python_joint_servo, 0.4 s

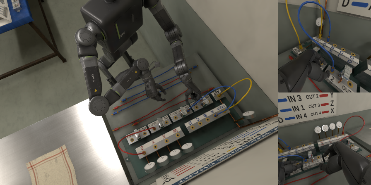R joints 67 40 -93 132 10 -106 158, 443 -135 180, 61 33 -72, 52 -85 5, 13, tips 15 27 124, 15 67 125, 6 43 74, -10 40 66, -22 39 60. L joints 37 9 -49 86 4 -59 97, 579 -40 93, 29 -63 -72, -89 -46 4, 12, tips 15 -28 124, 15 -66 126, 6 -43 73, -10 -41 65, -21 -40 58. Torso joints 391. Base. Camera 595 -443 1076, -29 24 -93, 76 65 -7
right.servo_j([1.174, 0.698, -1.615, 2.298, 0.180, -1.846, 2.754])
right.gripper.move(0.013)
right.move_thumb(0.015, 0.027, 0.124)
right.move_index(0.015, 0.067, 0.125)
right.move_middle(0.006, 0.043, 0.074)
right.move_ring(-0.010, 0.040, 0.066)
right.move_little(-0.022, 0.039, 0.060)
left.servo_j([0.653, 0.165, -0.854, 1.496, 0.074, -1.030, 1.697])
left.gripper.move(0.012)
left.move_thumb(0.015, -0.028, 0.124)
left.move_index(0.015, -0.066, 0.126)
left.move_middle(0.006, -0.043, 0.073)
left.move_ring(-0.010, -0.041, 0.065)
left.move_little(-0.021, -0.040, 0.058)
torso.move(0.391)
base.move(0.000, 0.000, 0.000)

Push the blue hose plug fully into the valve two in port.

right.gripper.move(0.012)
right.move_index(0.015, 0.066, 0.125)
right.move_little(-0.021, 0.039, 0.060)
left.servo_j([0.656, 0.113, -0.868, 1.413, 0.015, -0.978, 1.714])
left.gripper.move(0.011)
left.move_index(0.015, -0.065, 0.126)
left.move_middle(0.006, -0.044, 0.075)
left.move_ring(-0.010, -0.041, 0.066)
left.move_little(-0.021, -0.039, 0.059)
